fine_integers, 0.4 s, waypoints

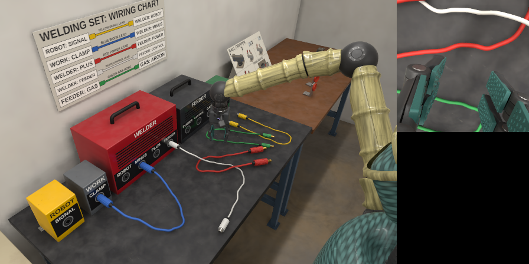R 769 -354 112, 4 -7 -100, 90 44 1, 50. Base. Camera 147 524 932, 52 -61 -60, -76 -64 0
76894,-35393,11223,16209,26026,-621,5035,0,0,0

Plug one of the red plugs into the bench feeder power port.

71694,-40875,9888,22357,21249,-1022,5037,-5,0,-1
